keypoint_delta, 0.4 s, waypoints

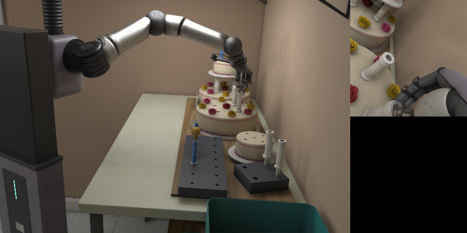R 274 354 1400, 0 100 0, 71 0 71, 7, tips 13 30 104, 20 49 106, 6 50 106, -8 34 55. Base. Camera 547, 1 32 95, 100 -3 0

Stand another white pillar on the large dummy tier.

R500490500489499489510499511t500489500i500511499m499511498r500500500 B500500500
